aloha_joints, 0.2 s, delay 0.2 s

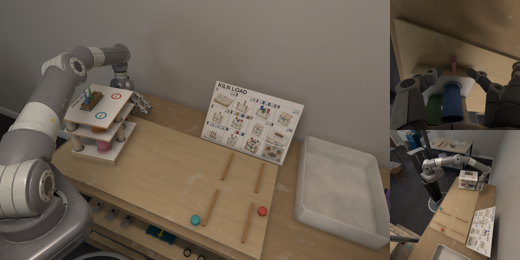R joints -48 76 -30 41 -2 95 56, 617 424 906, -13 -16 -98, 57 -82 6, 56, tips 0 -41 176, 30 124 157, 0 38 178, -30 125 157. Torso joints 850. Base. Camera 56 -460 1711, 59 44 -67, 66 -75 8
[-0.843, 1.334, -0.517, 0.711, -0.040, 1.657, 0.985, 0.37, 0.000, -0.041, 0.176, 0.030, 0.124, 0.157, 0.000, 0.038, 0.178, -0.030, 0.125, 0.157, 0.850, 0.000, 0.000, 0.000]

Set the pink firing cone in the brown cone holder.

[-0.828, 1.411, -0.501, 0.667, -0.012, 1.601, 1.018, 0.15, 0.000, -0.023, 0.176, 0.030, 0.124, 0.157, 0.000, 0.020, 0.178, -0.030, 0.125, 0.157, 0.850, 0.000, 0.000, 0.000]
